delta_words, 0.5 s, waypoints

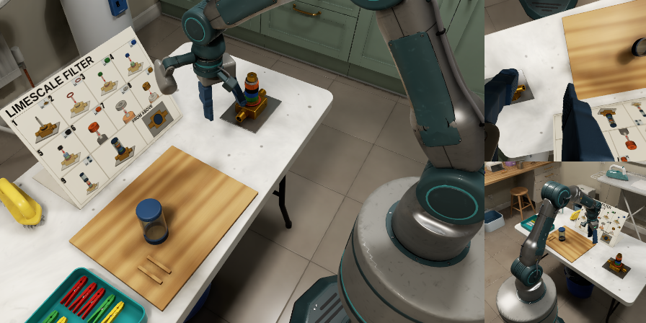R -80 689 750, -2 100 -1, -89 -2 -46, 74. Base. Camera 876, 0 76 65, 100 0 0

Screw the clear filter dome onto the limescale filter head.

R left 60 near 140 ccw 55 B500500500
